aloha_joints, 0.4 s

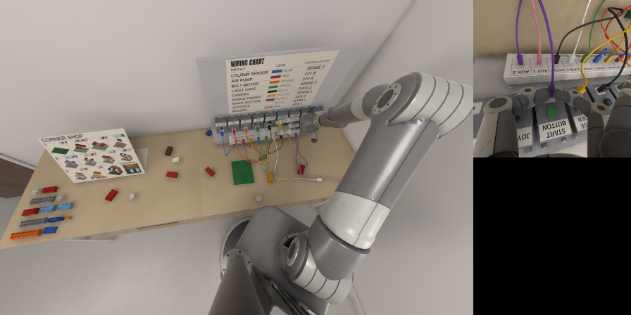R joints -6 44 3 99 -110 -38 12, 676 234 189, 21 54 -82, -73 64 23, 5, tips 0 -16 158, 30 127 155, 0 12 161, -30 126 155. Torso joints 853. Base. Head 33 62. Camera -6 192 924, 39 26 -88, 54 -84 0
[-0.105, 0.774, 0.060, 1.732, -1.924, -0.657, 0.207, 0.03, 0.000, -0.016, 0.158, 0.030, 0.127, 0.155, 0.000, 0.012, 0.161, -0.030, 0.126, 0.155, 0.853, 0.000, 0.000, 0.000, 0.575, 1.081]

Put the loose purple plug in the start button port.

[-0.182, 0.770, -0.012, 1.701, -2.002, -0.683, 0.373, 0.00, 0.000, -0.008, 0.153, 0.030, 0.126, 0.155, 0.000, 0.000, 0.155, -0.030, 0.125, 0.155, 0.853, 0.000, 0.000, 0.000, 0.575, 1.081]
